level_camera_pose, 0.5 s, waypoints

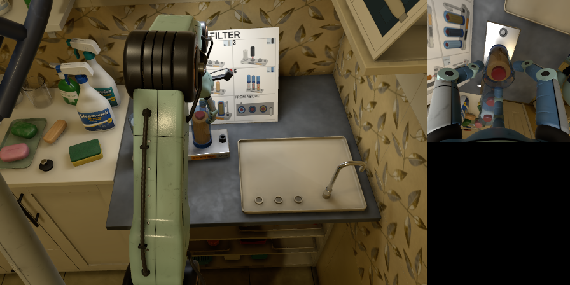R -74 749 735, 0 100 0, -25 0 -97, 59, tips 0 -38 147, 32 18 147, -33 19 147. Base. Camera 910, -3 77 64, 100 4 0
R481687434500600500475500403059t500500500i500500500m500500500 B500500500

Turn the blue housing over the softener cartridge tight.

R482687434500600500439500421039t500515496i481489494m518489494
